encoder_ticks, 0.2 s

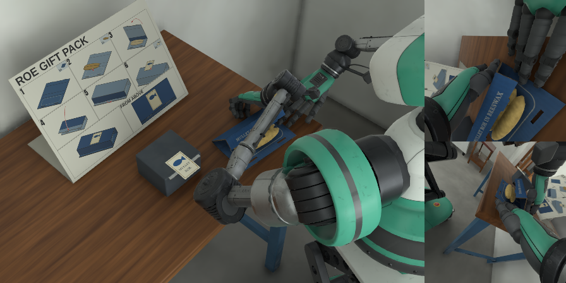R joints 83 34 -107 72 139 -54 -95, 488 -70 790, -1 15 -99, -26 95 15, 31, tips 55 104 74, 27 144 97, 4 156 99, -17 144 99, -40 123 85. L joints 45 24 -56 101 10 -99 41, 494 113 823, -13 38 -92, -99 2 15, 0, tips 63 -96 79, 23 -81 105, 5 -84 111, -14 -78 106, -32 -69 91. Torso joints 260. Base. Camera -379 596 1953, 59 -25 -77, -40 -92 -1
2991,2438,836,2865,3634,1438,972,31,55,104,74,27,144,97,4,156,99,-17,144,99,-40,123,85,2554,2318,1409,3195,2157,919,2510,0,63,-96,79,23,-81,105,5,-84,111,-14,-78,106,-32,-69,91,260,0,0,2048

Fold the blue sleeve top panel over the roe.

3008,2417,800,2862,3596,1454,1017,16,55,104,74,27,145,96,3,125,124,-18,145,95,-40,123,85,2555,2318,1406,3194,2159,920,2506,0,65,-95,80,23,-80,105,5,-84,111,-14,-78,106,-32,-68,92,259,0,0,2048
